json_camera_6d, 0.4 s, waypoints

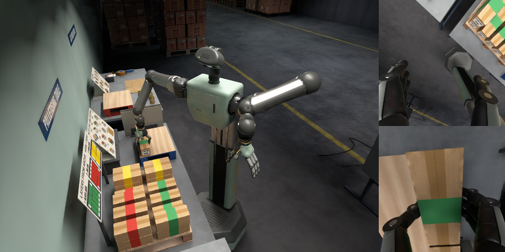R -382 148 1998, 3 84 55, -96 18 -23, 67, tips 0 -45 145, 23 39 147, 0 39 147, -23 39 147. L 255 195 1168, 3 83 55, -78 -32 53, 126, tips 0 76 145, 23 -74 147, 0 -74 147, -23 -74 147. Base. Camera 1364, -3 -84 -55
{"right": {"position": [-0.382, 0.148, 1.998], "rotation": [0.292, 0.516, -0.805, -0.956, 0.184, -0.229], "gripper": 0.067, "thumb": [0.000, -0.045, 0.145], "index": [0.023, 0.039, 0.147], "middle": [0.000, 0.039, 0.147], "ring": [-0.023, 0.039, 0.147]}, "left": {"position": [0.255, 0.195, 1.168], "rotation": [-0.622, 0.449, -0.642, -0.782, -0.320, 0.534], "gripper": 0.126, "thumb": [0.000, 0.076, 0.145], "index": [0.023, -0.074, 0.147], "middle": [0.000, -0.074, 0.147], "ring": [-0.023, -0.074, 0.147]}, "base": [0.000, 0.000, 0.000]}

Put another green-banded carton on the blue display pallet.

{"right": {"position": [-0.381, 0.148, 1.997], "rotation": [0.292, 0.517, -0.805, -0.956, 0.186, -0.228], "gripper": 0.060, "thumb": [0.000, -0.046, 0.145], "index": [0.023, 0.039, 0.148], "middle": [0.000, 0.039, 0.148], "ring": [-0.023, 0.039, 0.148]}, "left": {"position": [0.256, 0.195, 1.168], "rotation": [-0.621, 0.448, -0.643, -0.783, -0.321, 0.533], "gripper": 0.126, "thumb": [0.000, 0.076, 0.145], "index": [0.023, -0.074, 0.147], "middle": [0.000, -0.074, 0.147], "ring": [-0.023, -0.074, 0.147]}, "base": [0.000, 0.000, -0.001]}
